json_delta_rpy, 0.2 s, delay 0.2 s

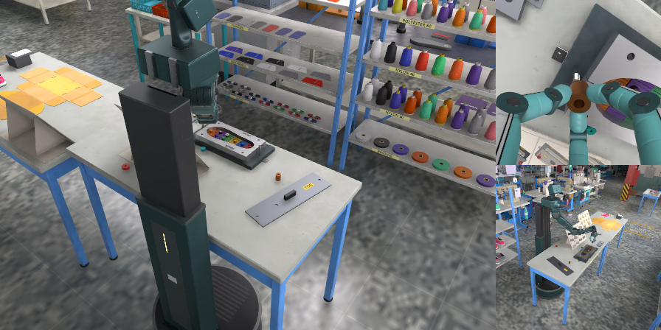R 500 360 124, 0 -1 -100, -6 -100 1, 18, tips 0 -17 152, 16 9 152, -15 9 152. Base. Camera -851 -827 1204, 65 44 -62, 56 -83 -1

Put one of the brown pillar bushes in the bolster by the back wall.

{"arm": {"position": {"x": -0.2, "y": 0.1, "z": -14.8}, "grip": 0.02}}
